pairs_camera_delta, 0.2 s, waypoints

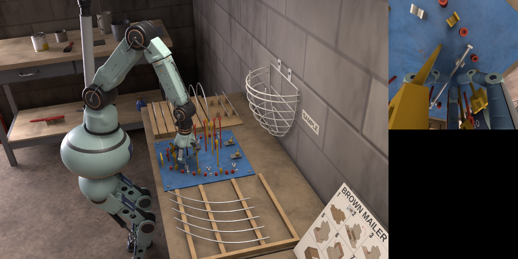R -42 134 1745, -1 83 56, -98 9 -16, 15, tips 0 -15 133, 14 8 133, -13 8 133. Base. Camera 1871, -7 -85 -53

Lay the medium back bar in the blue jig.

position x=-1 y=-28 z=-19 rotation rx=+0.0 ry=+0.0 rz=+0.1 grip=+1 thumb thumb_x=+0 thumb_y=+0 thumb_z=+0 index index_x=+0 index_y=+0 index_z=+0 middle middle_x=+0 middle_y=+0 middle_z=+0 | base forward=+0 left=+0 turn_left=+0.0
